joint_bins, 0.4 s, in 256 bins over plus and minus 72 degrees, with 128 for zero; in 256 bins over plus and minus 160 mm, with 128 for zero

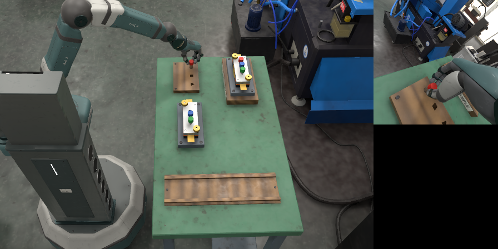R joints 64 22 105 16 0, 329 -518 57, 0 0 -100, 44 -90 0, 14, tips 15 31 124, 24 59 125, 6 61 125. Torso joints 483. Base. Camera -858 -496 1171, 60 0 -80, 0 -100 1

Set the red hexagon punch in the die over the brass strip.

129 119 121 145 128 2 128 130 127 128 127 128 128 127 128 128 128 128 128
